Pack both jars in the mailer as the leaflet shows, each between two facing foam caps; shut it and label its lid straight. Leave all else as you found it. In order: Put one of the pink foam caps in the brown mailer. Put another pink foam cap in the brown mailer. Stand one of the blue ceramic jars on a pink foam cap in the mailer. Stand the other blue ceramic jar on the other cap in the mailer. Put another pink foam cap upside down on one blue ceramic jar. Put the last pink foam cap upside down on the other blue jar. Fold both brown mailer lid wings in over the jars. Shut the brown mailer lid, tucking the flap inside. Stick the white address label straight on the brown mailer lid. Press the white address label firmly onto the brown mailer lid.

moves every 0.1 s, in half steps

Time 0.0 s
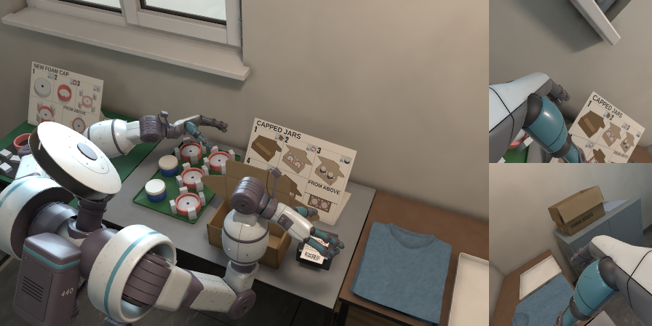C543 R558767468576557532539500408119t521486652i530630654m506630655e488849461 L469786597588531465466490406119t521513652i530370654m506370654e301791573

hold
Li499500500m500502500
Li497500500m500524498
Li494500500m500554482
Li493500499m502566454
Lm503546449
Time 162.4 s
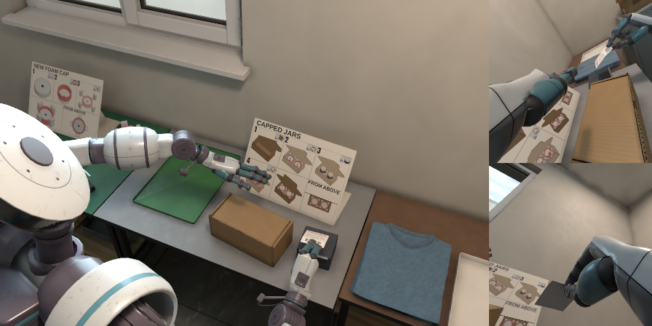C543 R551799475536524590526405515000t521551652i525566654m509556578e533773315 L490799538528596498404528505033t577375592i536326624m506317633e340743520

Rt501506497i501493497 Lt497509508i494526520m500527516
Rt501506498i501493498 Lt493527516i489567535m500585519
Ri501494498 Lt479543514i491597525m502618477
Lt464553501i497579508m503591444
Lt464545492i500543497m503539447
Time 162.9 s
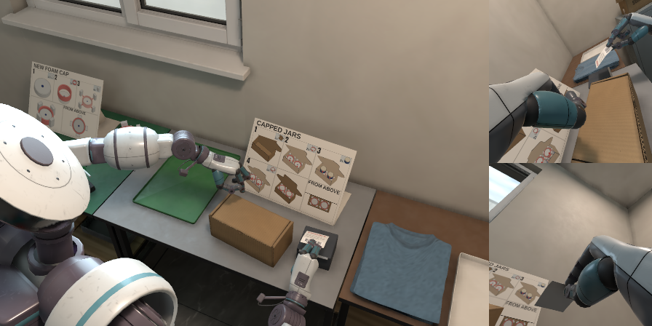C543 R551799475536524590526405515000t521550652i525566654m509556578e533773315 L490799538528596498404528505000t548426607i525428656m508443607e340743520

Lt478526492i500514497
Lt489511497i500506499m500501493
Rt502506498i502495498 Lt496504497i501506499m500500497
R492500504500502500500i502494498 Li501506499
R480496512i501494498 Li501503499
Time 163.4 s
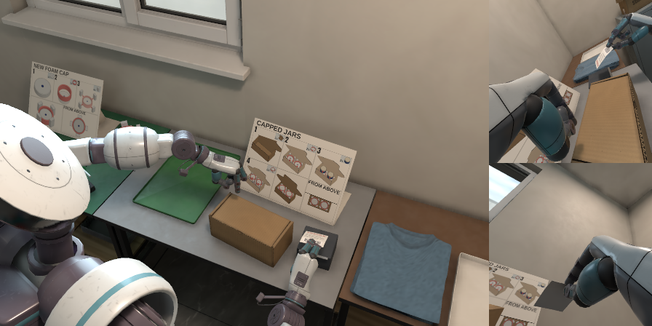C543 R550799475536524590527405515000t522551652i526567654m509556578e533773315 L490799538528596498404528505000t530445600i526440654m508446593e340743520

R464494524500504500500t501506498i500493498 Li500502499
R450490535500506500500
R431492545500510500500t501507498e465546540 Li500501500
R417492555498514498500t501507498i501494498 Li500502500
R409494561498514498500t502508498i501492497 Li500501500
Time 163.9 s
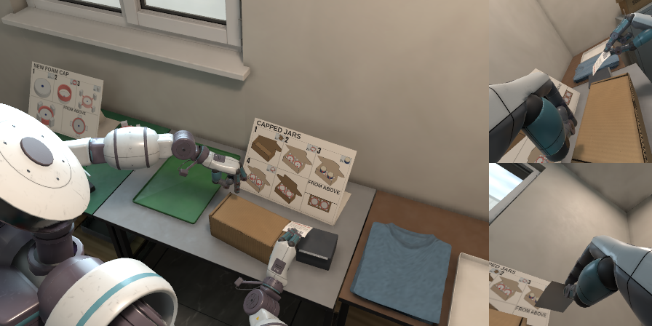C543 R535796486544525587527405513000t521550652i525566655m509556578e525783323 L490799538528596498404528505000t530445600i526441653m508446593e340743520

R405498563500514498500
R403498563500510498500
R403500563500508500500e435552573
R409498561500508500500e439544571
R413500557500506502500
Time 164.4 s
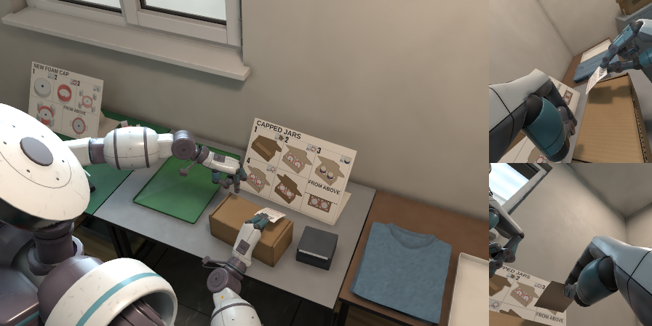C543 R511796501551524582528404511000t521551652i525566654m509556578e508798341 L490799538528596498404528505000t530446600i526440654m508446593e340743520

R423502549500504502500
R433504539502504502500
R452510529
R470516518500502500500
R488520508
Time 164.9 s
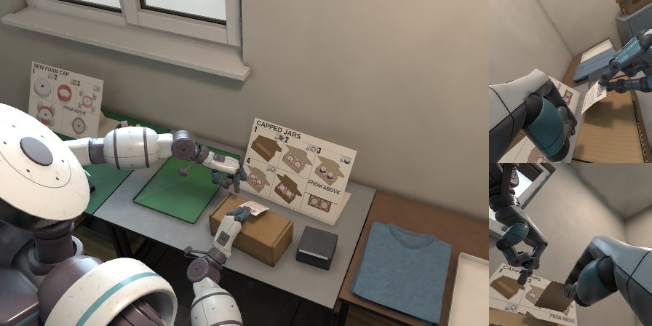C543 R498798509554524581529405509000t521551652i525566654m509556578e496804352 L490799538528596498404528505000t530446600i526440654m508446593e340743520

R496524500
R500524498
R500524498
R498522500498500502500
R498522498494500504500
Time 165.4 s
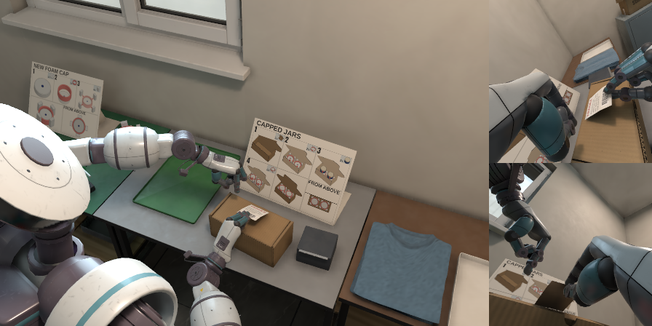C543 R498804509553525581529405510000t521551652i525566654m509556578e495804352 L490799538528596498404528505000t530446600i526440654m508446593e340743520

R496518498492500506500
R498516496492500506500
R498512496494500504500
R500506498496500502500
hold
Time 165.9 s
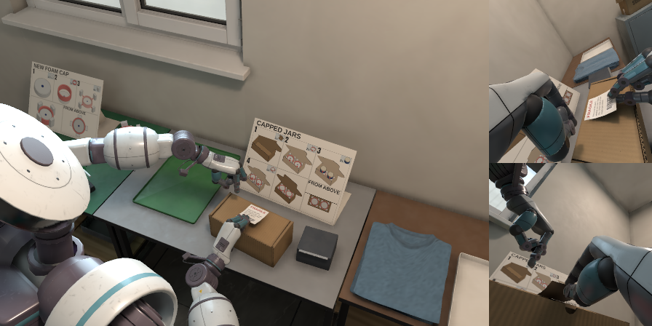C543 R497807509552531579533407515000t521551652i525566654m509556578e493805350 L490799538528596498404528505000t530446600i526440654m508446593e340743520

R500500500
hold
L502500498
L512504494
L526510486
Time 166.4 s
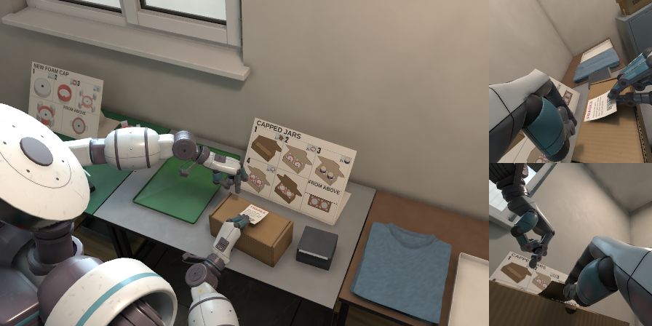C543 R497807508552531579533407515000t521551652i525566654m509556578e493805350 L491799537528596498404528505000t530446600i526440654m508446593e340743520

L542516479502500502500
L550518475
L554518471
L552520473
L544526475e540516497
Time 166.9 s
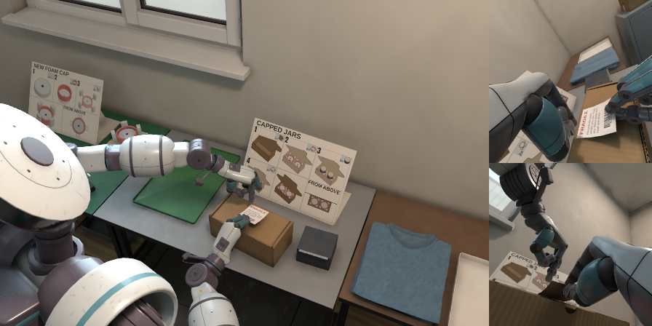C543 R497807508552531579533407515000t521551652i525566654m509556578e493805350 L504804530527596498404527505000t530446600i526440654m508446593e351748519

L534532480
L522530486
L512528492
L506522496
L502520498
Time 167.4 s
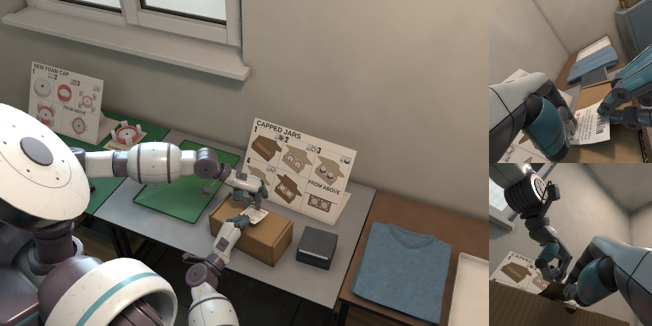C543 R497807508552531579533407515000t521551652i525566654m509556578e493805350 L508811527527596499404527505000t530446600i526440654m508446593e357751518

L500518498
L498516500
L498516500
hold
hold
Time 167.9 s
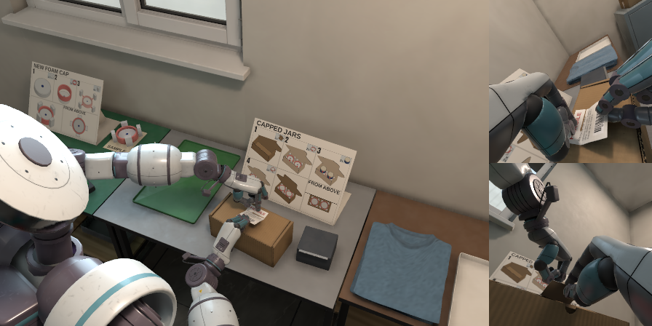C543 R497808508552531579533407515000t521550653i525566654m509556578e493805350 L508812527528596499404528505000t530446600i526440654m508446593e357752517

hold
hold
Rt501504499i501496499
Rt500501500i500499500
Rt500499500i500501500
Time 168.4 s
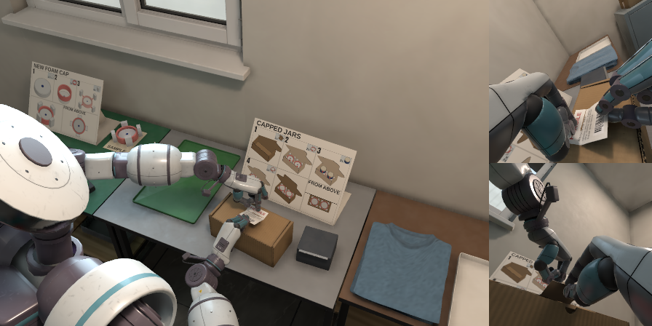C543 R497808508552531579533407515000t521550653i525567655m509556578e493805350 L508812527528596498404528505000t530446600i526440654m508446593e357752517

hold
Rt500499500i500501500
Rt501499500i500502500
Rt500495500i499505500m500500501
Rt501489500i499509500m500500502
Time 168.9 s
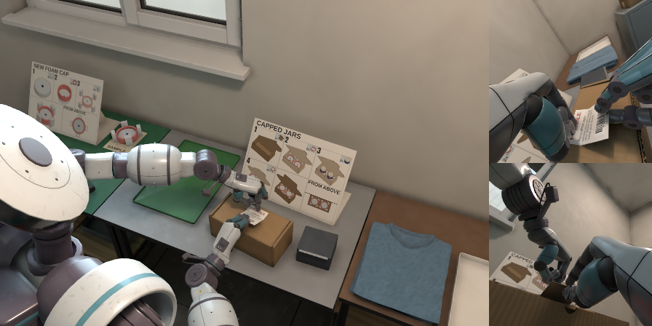C543 R497807508552531579533407515000t521546653i524571655m509556579e493805350 L508812527528596499404528505000t530446600i526440654m508446593e357752517

Rt501487500i499509500m500498509
Rt501488500m500499506
Rm500499508
Rm500500506
Rt502497500m500500506
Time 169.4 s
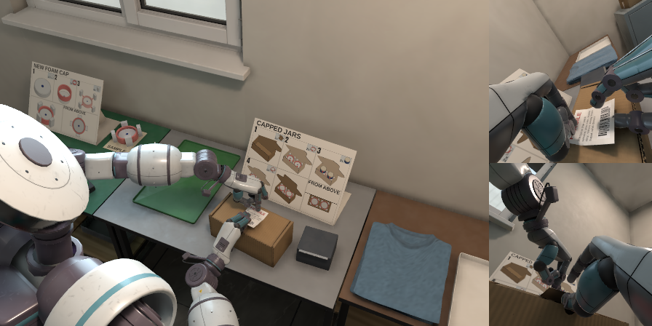C543 R497807508552531579533407515011t521535652i524578655m509554590e493805350 L508812527528596499404528505000t530446600i526440654m508446593e357752517

Rt502498501
Rm500500502
Rt502498501
R498504496t502499501
R490504486
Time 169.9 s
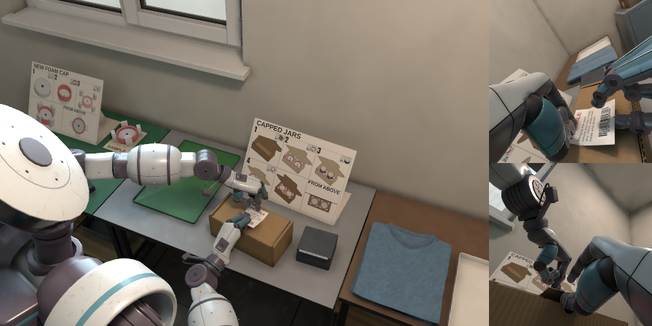C543 R497807508552531579533407515011t522535653i524578655m509554593e493805350 L508812527528596499404528505000t530446600i526440654m508446593e357752517

R480502470t502500501e500500476
R469500452
R471490432t500496499i499504500
R495472424t499493499i499508500
R523458420502500500500t498492499i498511500 L498514498
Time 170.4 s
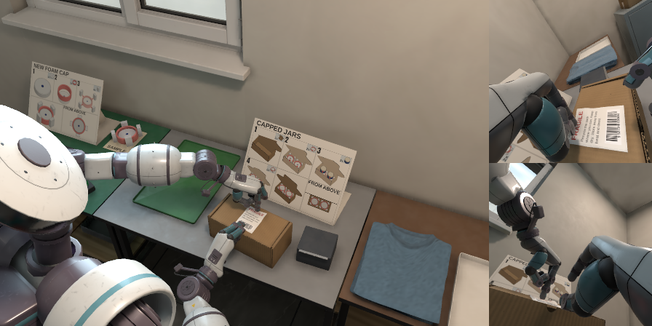C543 R493804493552532579533407515018t523530653i523584655m509554593e494805339 L508812527528596499404528505000t530446600i526440654m508446593e357752517

R539460415t498491500i498511500 L494512490
R543466417t499491500i499510500e545466419 L490512484
R541470427e545464431 L486512476
R533478442 L484512476
R525484460 L484512478i501503499
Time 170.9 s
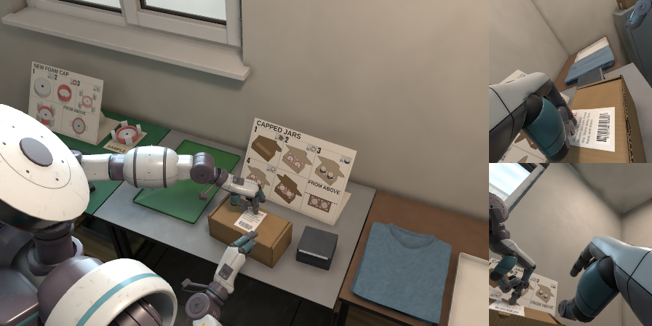C543 R503797475552531580533407515034t521521653i522596655m509554593e504796319 L505812523528596499404528505000t530446600i525438654m508446593e354753517

R516490478 L484512478i501504499
L484512478
L484512478i501505498
L484512480
L484510478
